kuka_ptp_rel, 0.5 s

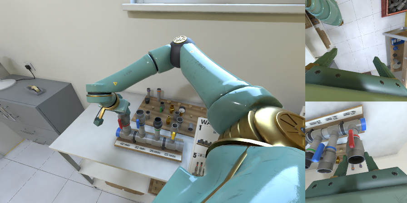R joints 106 36 -115 106 -143 107 -83, 493 -254 233, 23 -42 -88, 86 51 -1, 48. L joints 125 10 63 92 7 136 15, 212 579 529, 0 0 -100, 0 100 0, 110. Torso joints 394. Base. Head -46 40. Camera 107 -61 641, 53 -55 -64, -72 -70 0

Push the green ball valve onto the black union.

R: PTP_REL {A1 -0.03, A2 -0.02, A3 -0.08, A4 -0.22, A5 0.01, A6 -0.06, A7 -0.13}
R: GRIP(63.6)
L: PTP_REL {A1 -0.04, A2 -0.14, A3 -0.02, A4 0.11, A5 -0.03, A6 0.01, A7 0.01}
